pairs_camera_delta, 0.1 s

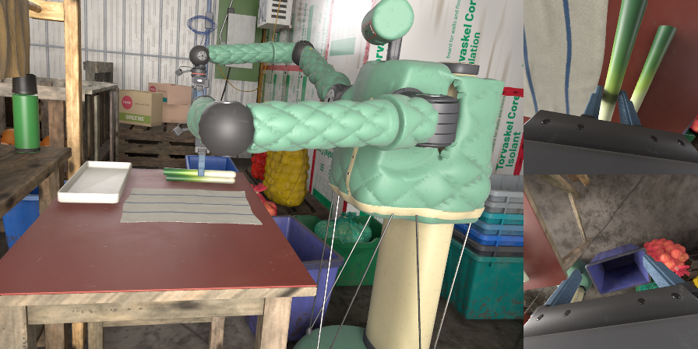R -284 -306 1790, -9 97 23, -26 -25 93, 110. L -203 -11 1363, -8 97 23, -14 -24 96, 28. Base. Camera 386, 9 -97 -24

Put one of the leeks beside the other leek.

R: position x=+0 y=+0 z=+0 rotation rx=+0.0 ry=+0.0 rz=+0.1 | L: position x=+3 y=-5 z=+20 rotation rx=+0.2 ry=+0.1 rz=+0.2 grip=-6
